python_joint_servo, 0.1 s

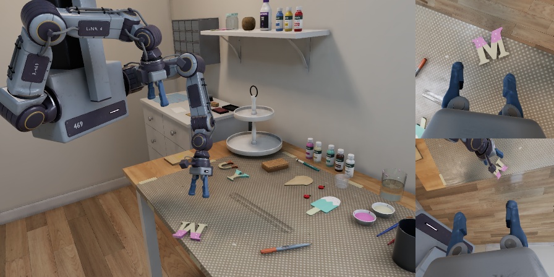R joints 150 0 67 91 52 -61 130, 313 27 466, -3 11 -99, 89 -45 -8, 72. L joints 107 10 14 99 -12 -4 60, 390 96 118, 12 -46 -88, -88 36 -30, 72. Torso joints 632. Base. Camera 899 -721 694, -46 81 -36, 88 47 -5
right.servo_j([2.626, -0.001, 1.163, 1.586, 0.915, -1.068, 2.270])
right.gripper.move(0.072)
left.servo_j([1.874, 0.168, 0.246, 1.736, -0.202, -0.067, 1.044])
left.gripper.move(0.072)
torso.move(0.632)
base.move(0.000, 0.000, 0.000)

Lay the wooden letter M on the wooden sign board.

left.servo_j([1.762, 0.216, 0.361, 1.696, -0.164, 0.030, 1.422])
